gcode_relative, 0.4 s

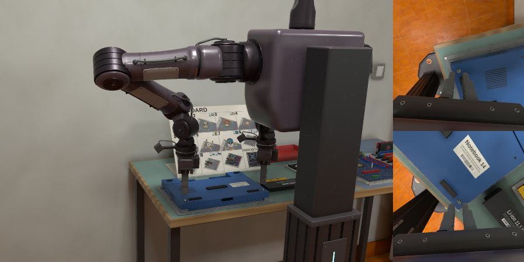R 232 -19 73, 0 0 -100, 81 -58 0, 14. L 233 277 73, 0 0 -100, 95 -32 0, 14. Base. Camera -906 702 570, 90 -36 -24, -37 -93 2

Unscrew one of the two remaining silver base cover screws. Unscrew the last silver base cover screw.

T1 G91 G1 X-0.1 Y-0.6 Z-6.5
T2 G91 G1 X0.0 Y1.0 Z-6.6
